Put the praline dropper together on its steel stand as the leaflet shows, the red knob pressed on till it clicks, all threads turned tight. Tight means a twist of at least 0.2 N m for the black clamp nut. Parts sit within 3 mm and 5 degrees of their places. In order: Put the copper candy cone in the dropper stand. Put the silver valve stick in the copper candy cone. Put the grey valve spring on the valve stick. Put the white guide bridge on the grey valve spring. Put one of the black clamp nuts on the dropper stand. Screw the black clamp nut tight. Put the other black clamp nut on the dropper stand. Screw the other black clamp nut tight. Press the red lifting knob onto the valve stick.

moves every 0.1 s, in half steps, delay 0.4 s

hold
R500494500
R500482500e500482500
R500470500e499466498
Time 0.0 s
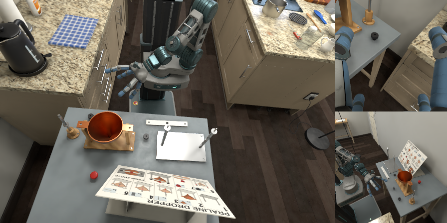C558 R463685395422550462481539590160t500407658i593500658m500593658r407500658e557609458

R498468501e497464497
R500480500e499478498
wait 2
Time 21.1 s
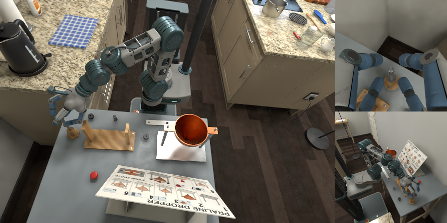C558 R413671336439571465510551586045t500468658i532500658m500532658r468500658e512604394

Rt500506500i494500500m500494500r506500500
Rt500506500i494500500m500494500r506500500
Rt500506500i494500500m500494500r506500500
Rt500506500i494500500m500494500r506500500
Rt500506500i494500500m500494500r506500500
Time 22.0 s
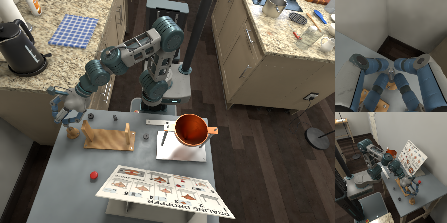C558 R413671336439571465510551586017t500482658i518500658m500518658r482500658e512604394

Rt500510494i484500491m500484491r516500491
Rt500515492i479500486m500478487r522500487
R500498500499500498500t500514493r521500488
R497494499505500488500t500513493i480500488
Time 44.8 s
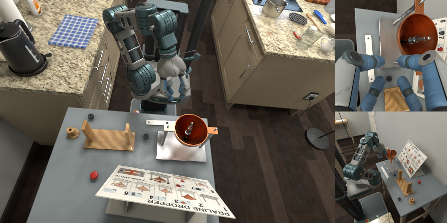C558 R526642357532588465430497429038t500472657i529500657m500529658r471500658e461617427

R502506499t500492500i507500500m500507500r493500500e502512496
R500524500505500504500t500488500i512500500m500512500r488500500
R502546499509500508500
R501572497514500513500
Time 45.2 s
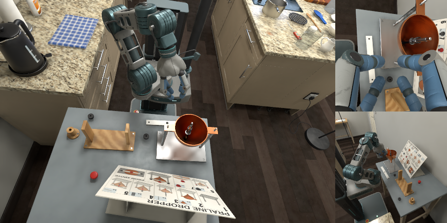C558 R526642357533588465430498429038t500472657i529500657m500529658r471500658e461617427

R501592497516500516500
R501602497519500517500e524460493
R502606496520500518500e533458485
R501608502520500518500e536470466
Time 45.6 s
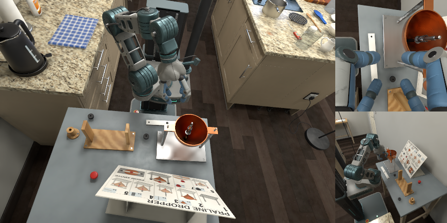C558 R527652358528592471430498428061t500460657i540500658m500540658r460500658e461617425

R506608494519500517500
R501606497519500517500
R500598500518500515500
R502586499514500513500
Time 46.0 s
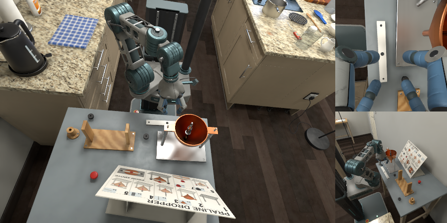C558 R527674357514598484431499428062t500460657i540500658m500541658r459500658e467610419

R502572499510500510500
R498560501
R500552500501500502500
R500540500
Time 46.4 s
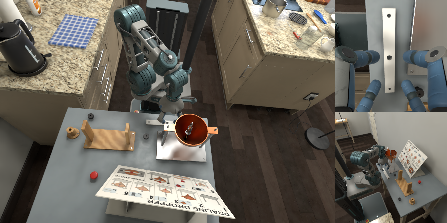C558 R527696357503600498431500428062t500460657i541500658m500541658r459500658e479605408

R499530498
hold
R498506501
hold
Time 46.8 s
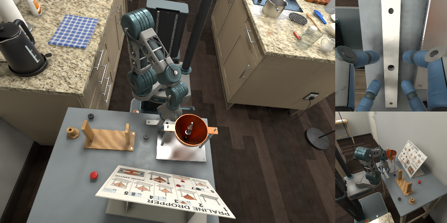C558 R527707357500600501431500428062t500460657i541500658m500541658r459500658e485603402

hold
Rt500504500i495500500m500495500r505500500
hold
Rt500504500
Rt500504500i495500500m500495500r505500500
Rt500504500i495500500m500495500r505500500
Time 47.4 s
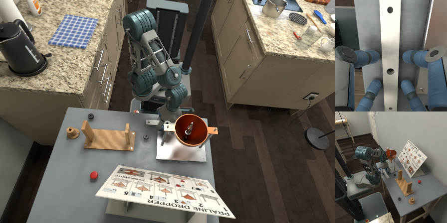C558 R527709357500600500430500428061t500460657i540500657m500540657r460500657e486603401

Rt500504500m500495500
Rt500504500i495500500m500495500r505500500
Rt500504500i495500500m500495500r505500500
Rt500504500m500495500
Rt500499500i501500500m500499500r505500500
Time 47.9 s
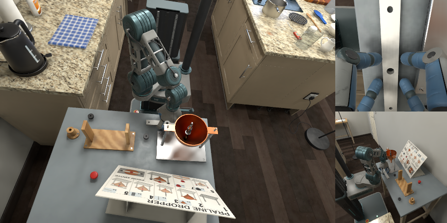C558 R526709357500600500430500428049t500466657i534500657m500535657r465500657e486603401

Rt500507497i489500496m500489496r510500496
Rt500518492i473500487m500473487r526500487
Rt500527486i459500476m500460476r539500477
Rt500527486i459500475m500460475r540500476
hold
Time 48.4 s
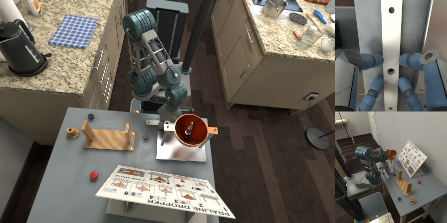C558 R526709357500600500430500428043t500469657i532500657m500531657r469500657e486603401

Rt500525487
R501498502
R501478502
R499458503i465500477r534500478
R501426506e466500529
R502406515
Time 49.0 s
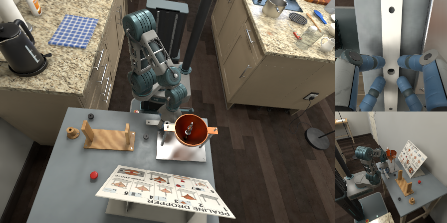C558 R527709357500600500430500428035t500474655i528500656m500528656r472500656e485603402

R501394522
R504386523
R506380522501502502500
R506380515
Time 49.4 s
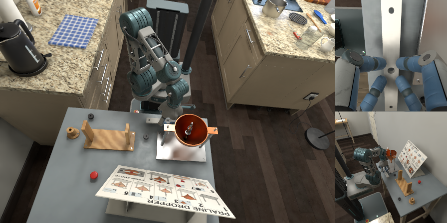C558 R527697358500600500431500428030t500475654i525500655m500525655r475500655e479604407

R513384495503502501500
R521390472
R530404444501502502500
R536424419
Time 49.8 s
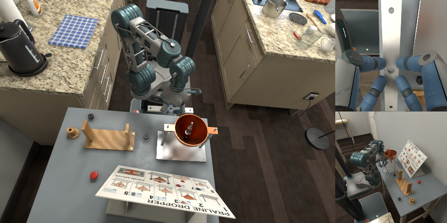C558 R527672363500600499430500429030t500475654i525500655m500525655r475500655e473606411

R538442402
R539456396500502500500
R537464400
R529472411
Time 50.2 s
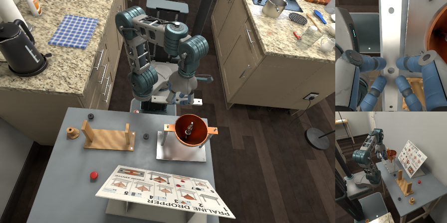C558 R532650355500600500429500430030t500475654i525500655m500525655r475500655e485604402

R519490438
R512508465
R505508485
hold
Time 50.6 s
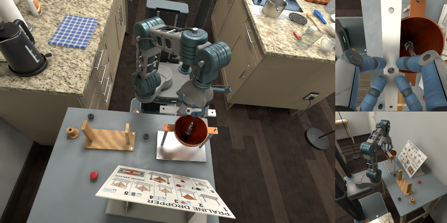C558 R540641334501600501428501430031t500475654i525500655m500525655r475500655e502603385

hold
hold
R500510500
R501520502
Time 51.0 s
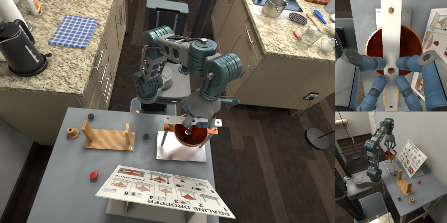C558 R543641327500600501428501430031t500475654i525500655m500525655r475500655e504604382

R503522501
R502518496
R507514492
R510510490
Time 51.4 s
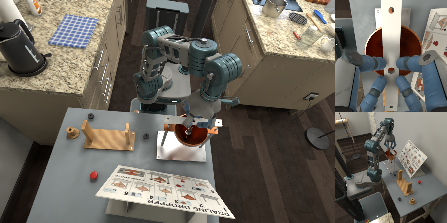C558 R543643327500600500428500430031t500475654i525500655m500525655r475500655e504604383

R509504492
hold
hold
hold
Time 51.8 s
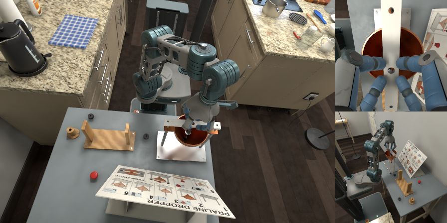C558 R544647326500600500428500430031t500475654i525500655m500525655r475500655e504604382

hold
R498506501
R498510501
R500512500
R500510500
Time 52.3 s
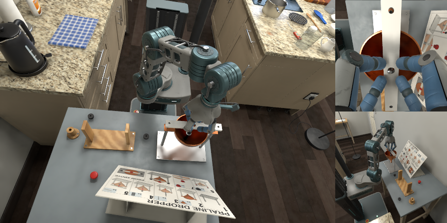C558 R545647326500600500428500430031t500475654i525500655m500525655r475500655e505604381

hold
hold
hold
R501510502
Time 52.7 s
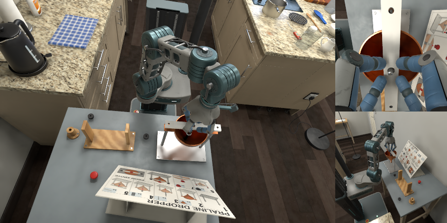C558 R545649326500600500428500430031t500475654i525500655m500525655r475500655e504604382

R501518502
R500522500
R500520500
hold
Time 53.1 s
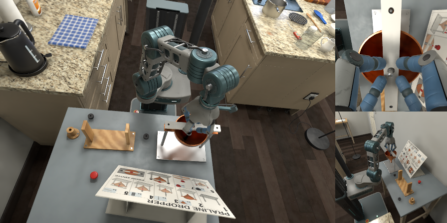C558 R545650326500600500428500430031t500475654i525500655m500525655r475500655e504604382

hold
R500502500
hold
Ri465500477m500465477r534500478
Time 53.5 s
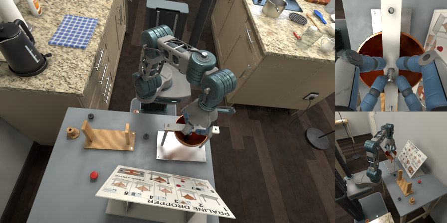C558 R545654326500600500428500430031t500475654i525500655m500525655r475500655e503604383

Rt500514493i475500486m500475486r524500486
Rt500499500i496500497m500496497r504500497
Rt500487503i512500502m500512502r488500502
Rt500485503i515500502m500515502r485500502
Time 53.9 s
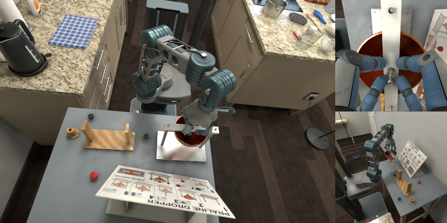C558 R545654326500600500428500430031t500475654i525500655m500525655r475500655e503604383

Rt500485503i518500503m500517503r483500503
Rt500495501i509500502m500509502r491500502
Ri502500501m500502501r498500501
R500496500t500502500
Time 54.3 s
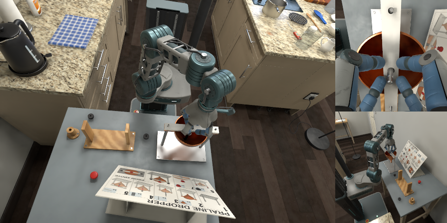C558 R545654326500600500428500430048t500465657i532500656m500532656r468500656e503604383

R500482500
R500464500r501500500
R500450500
R500442500
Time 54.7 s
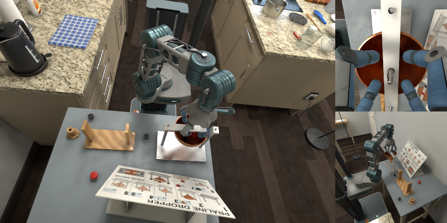C558 R545654326500600500428500430061t500460658i540500658m500540658r460500658e503604383

R500450500
R500464500
R500482500
hold
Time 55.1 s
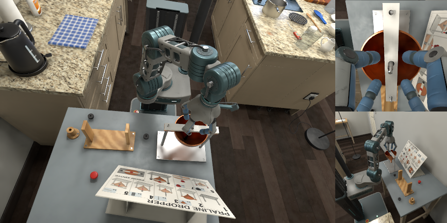C558 R545644326501600500428500430059t500461658i540500658m500539658r461500658e505604381

hold
R480500505498490501500t500505500i494500500m500494500r505500500
R456500512497476499500
R428500519494462497500t500505500r505500500
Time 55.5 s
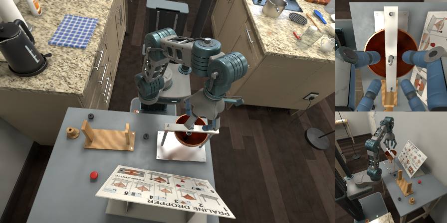C558 R545639326500600500428500430059t500461658i540500658m500539658r461500658e507604380

R412500523491452496500t500506498i490500497m500491497r510500497
R400500528490446499500t500501500i498500500m500499500r501500500
R397504530489444502500r500500501
R400520528490438503500i503500501r497500501
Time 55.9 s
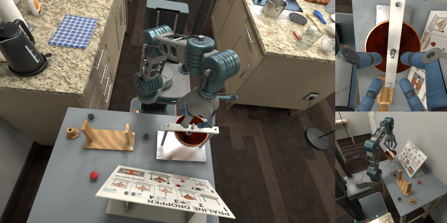C558 R536640328501600498441499420049t500466658i534500658m500534658r465500658e500603386

R408540525490430506500
R424562521489426509500
R443580517491426508500
R460594511492430509500
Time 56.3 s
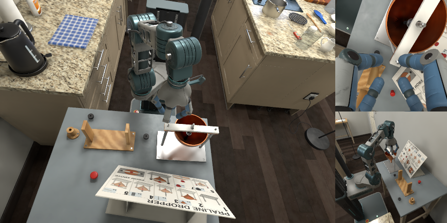C558 R515642334504599491479492403046t500467657i532500657m500532657r467500658e486603402

R472600507492434509500
R482596506494442510500
R489586504496452509500
R496566500497464506500
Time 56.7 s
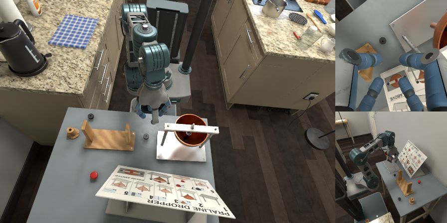C558 R502658337505599485533485407047t500467658i533500658m500533658r467500657e480604415

R500546500498476504500
R500522500498488501500
R500506500498496501500
hold
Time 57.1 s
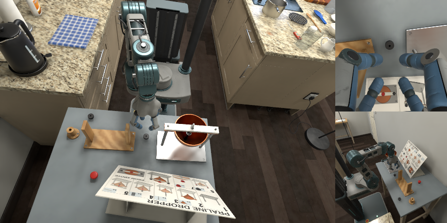C558 R499677338505599484565485426047t500467658i533500658m500533658r467500657e479604418

hold
R502524496508502502500
R504550491514502504500
R505572485519502505500
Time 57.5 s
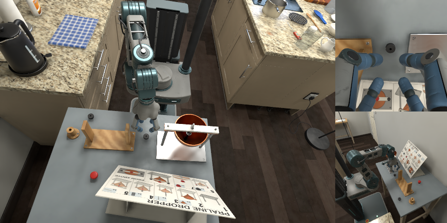C558 R499680338505598483570485430047t500467658i533500658m500533658r467500657e479604418

R505580488519502505500
R502576492515500505500
R501566495508500502500
R502554499
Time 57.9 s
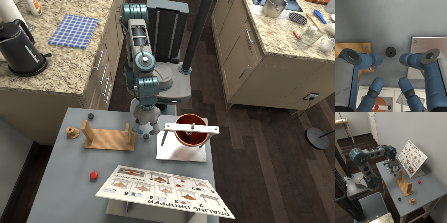C558 R500689336502600492569493428047t500467658i533500658m500533658r467500657e482603409

R501544502500500500500
R500524500
hold
hold
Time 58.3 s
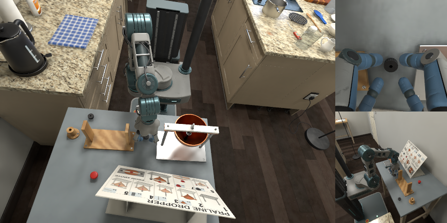C558 R500704335500600500569500428047t500467658i533500658m500533658r467500657e485603396

hold
Rt500505500i495500500m500495500r505500500
hold
Rt500505500i495500500m500495500r505500500
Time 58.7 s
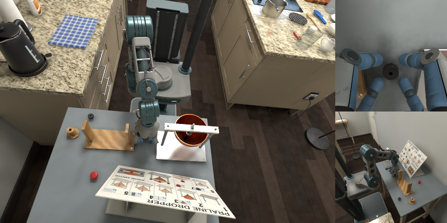C558 R500707335500600500569500428047t500467658i533500658m500533658r467500657e486603395

Rt500505500i495500500m500495500r505500500
Rt500505500i495500500m500495500r505500500
Rt500505500i495500500m500495500r505500500
Rt500505500i495500500m500495500r505500500
Rt500505500i495500500m500495500r505500500
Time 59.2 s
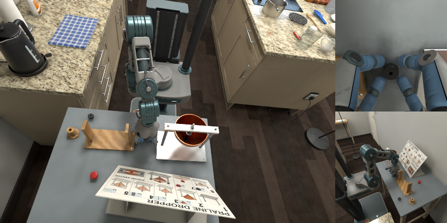C558 R500707335500600500569500428037t500472658i528500658m500528658r472500657e486603395

Rt500506500i495500500m500495500r505500500
Rt500502499i498500499m500498499r501500499
Rt500505497i492500496m500491496r507500496
Rt500509494i485500492m500484491r514500492
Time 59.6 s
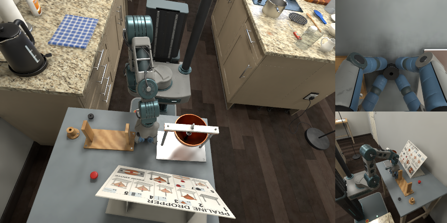C558 R500707335500600500569500428025t500478658i522500658m500523658r477500657e486603395

R500496500t500512494i482500491m500480490r518500491
R499476503
R500452507500494500500m500482491
R503430526500474500500
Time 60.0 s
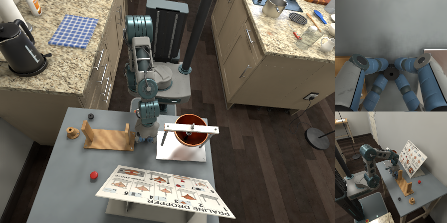C558 R500707335500600500569500428021t500481657i520500657m500521658r479500657e486603395

R505414545500454500500
R506404559501442502500
R508402565503436501500
R508400565503432501500
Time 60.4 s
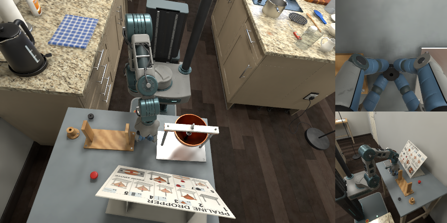C558 R500700337500600500572500431020t500481657i519500657m500520657r480500656e484603402

R508400565503432501500
R514398564503430501500
R520398558503424501500
R531404545503418501500
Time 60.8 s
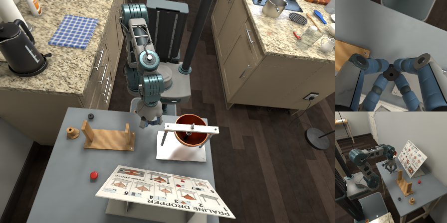C558 R501679349500600499595500467020t500481657i519500657m500520657r480500656e477605419

R542412529503416501500
R563426505503412501500
R576440484503412501500
R589458462503414501500
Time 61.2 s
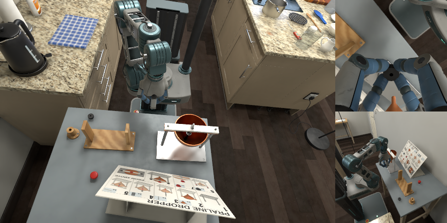C558 R504657362500600499598500521020t500481657i519500657m500520657r480500656e472608425

R598474446502418499500
R600488433500424500500
R601496427500430500500
R599500424500434500500
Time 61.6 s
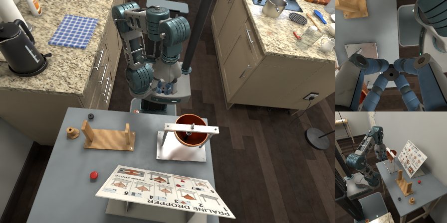C558 R518642362500600499566500575020t500481657i519500657m500520657r480500656e477605411

R599502424499436498500
R599504424499434498500
R598504425497436499500
R589504430497440499500
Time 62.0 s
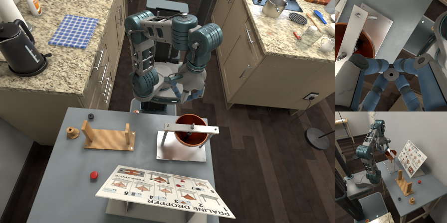C558 R539639348499600501517499598020t500481657i519500657m500520657r480500656e495603393

R576506440499448498500
R552516458499466498500
R528528477497482499500
R509520492t500510495i484501491m499481490r516501492
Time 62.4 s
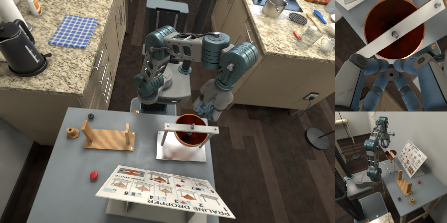C558 R559640333500600501471499596020t500481657i519500657m500520657r480500656e515606376

hold
R502500499500500500500
hold
hold
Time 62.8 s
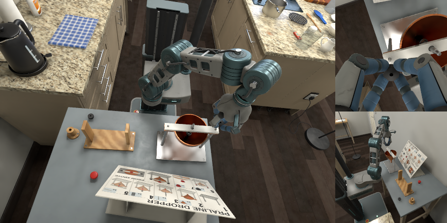C558 R569643326500600500450500587020t500481657i519500657m500520657r480500656e522608371

R500514500
R500526500
R500526500
R499518498
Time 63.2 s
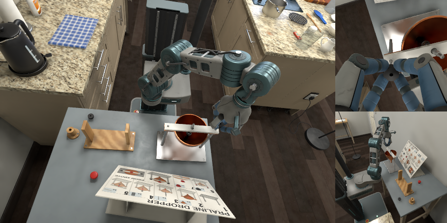C558 R569644325500600500450500587020t500481656i519500656m500520657r480500656e522608371

R500510500
hold
hold
hold
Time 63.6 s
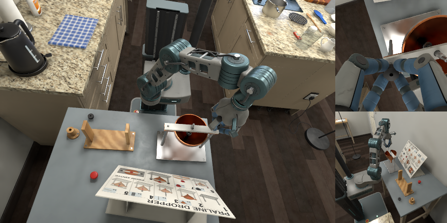C558 R569648325500600500450500587020t500481656i519500656m500520657r480500656e520608372

R500502500
R500506500
R500508500i484501492m499481489r516501492
R500506500500508500500
R500504500500550500500
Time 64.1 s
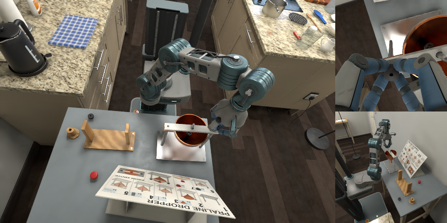C558 R569649325500600500450500587020t500481656i519500656m500520657r480500656e520608372

R500502500500594500500i484501492m499481490r516501492
R500502500500616500500
R498502501500622500500e498502501
R498502501500622500500
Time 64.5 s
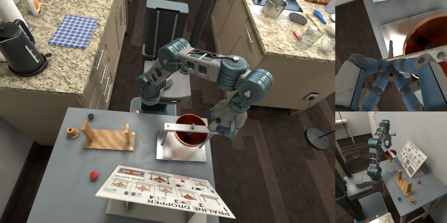C558 R569650325500600500456500590020t500481657i519500656m500520657r480500656e520608373

R500502500500620500500
R500502500500620500500i484501492m499481490r516501492
R500502500500620500500i484501492m499481490r516501492
R500502500500620500500i484501492m499481490r516501492
